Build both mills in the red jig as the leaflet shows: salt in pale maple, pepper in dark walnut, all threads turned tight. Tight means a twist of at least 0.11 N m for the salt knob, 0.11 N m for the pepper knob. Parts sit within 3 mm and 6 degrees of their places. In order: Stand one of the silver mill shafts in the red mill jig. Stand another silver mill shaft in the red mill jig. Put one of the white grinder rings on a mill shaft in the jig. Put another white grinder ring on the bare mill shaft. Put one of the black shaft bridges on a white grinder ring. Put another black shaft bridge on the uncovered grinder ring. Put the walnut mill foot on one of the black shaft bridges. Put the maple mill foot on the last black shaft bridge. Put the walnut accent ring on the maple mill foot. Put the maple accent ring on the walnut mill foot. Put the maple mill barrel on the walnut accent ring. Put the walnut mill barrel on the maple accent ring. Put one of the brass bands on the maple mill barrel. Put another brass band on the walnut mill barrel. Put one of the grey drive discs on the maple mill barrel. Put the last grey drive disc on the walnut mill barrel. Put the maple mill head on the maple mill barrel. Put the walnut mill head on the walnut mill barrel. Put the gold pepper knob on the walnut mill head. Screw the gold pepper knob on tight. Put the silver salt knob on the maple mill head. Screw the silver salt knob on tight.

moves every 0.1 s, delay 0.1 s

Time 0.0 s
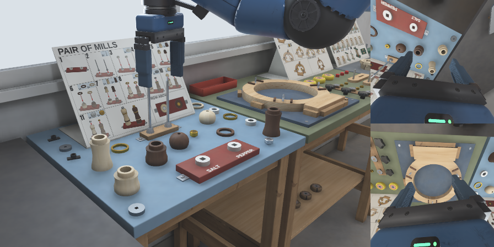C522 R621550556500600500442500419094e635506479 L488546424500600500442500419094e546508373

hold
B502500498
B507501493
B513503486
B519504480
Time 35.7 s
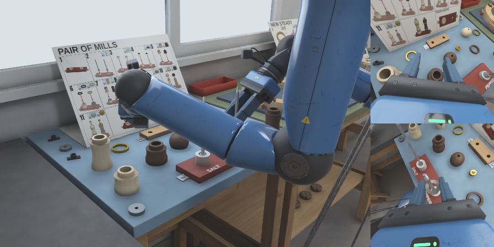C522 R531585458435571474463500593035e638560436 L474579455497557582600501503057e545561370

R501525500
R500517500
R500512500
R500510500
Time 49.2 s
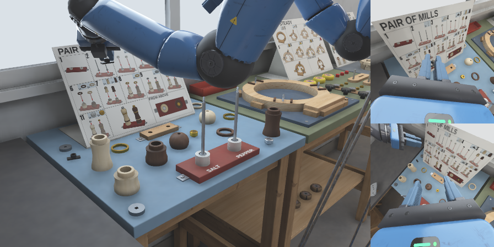C522 R514515490430571502503500600056e602530458 L454545480495557582600501505014e521529388

L549506491
L549506491500499499500
L548506491
L548506490500499500500
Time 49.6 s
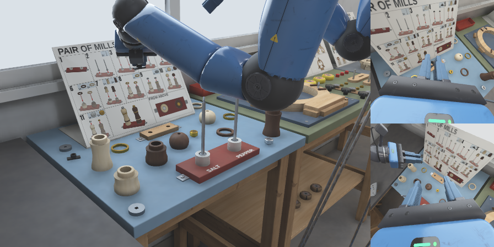C522 R514515490430571502503500600056e602530458 L475547475494558581600500507014e538535378

L548505490
L548504490501499500500
L548504489
L548505489500499500500
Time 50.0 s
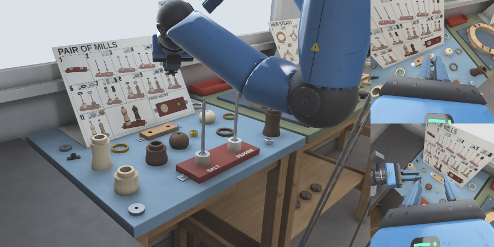C522 R514515490430571502503500600056e602530458 L496550470492557582600501509014e552536365

L548505489
L548504489500499500500
L548504488
L546504488
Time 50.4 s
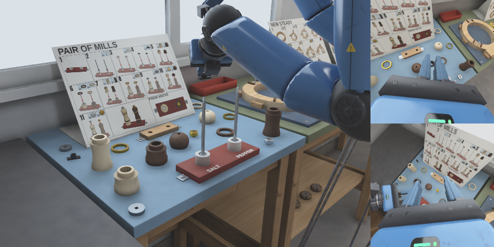C522 R514515490430571502503500600056e602530458 L518552465490558581599501511013e560533348

L541504489
L532503492
L523502494
L513502497
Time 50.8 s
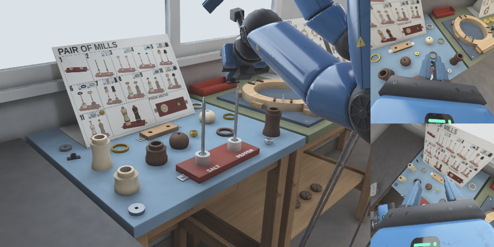C522 R514515489429571502503500600056e602530458 L532553461491557581599501511013e557530337

hold
R500500500 L500500500500500499500
hold
hold
